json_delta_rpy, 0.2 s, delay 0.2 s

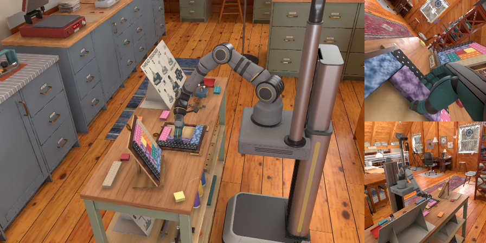R 471 81 808, 2 27 -96, -1 96 27, 35, tips 13 12 105, 18 59 105, 3 59 106. Base. Camera 103 1377 1796, 22 -81 -55, -97 -23 -5

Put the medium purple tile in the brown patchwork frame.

{"arm": {"position": {"x": 0.0, "y": 0.2, "z": 1.0}, "grip": 0.51, "thumb": {"thumb_x": 0.1, "thumb_y": -2.0, "thumb_z": 0.0}, "index": {"index_x": 0.0, "index_y": 2.4, "index_z": 0.1}, "middle": {"middle_x": 0.0, "middle_y": 2.4, "middle_z": 0.1}}}
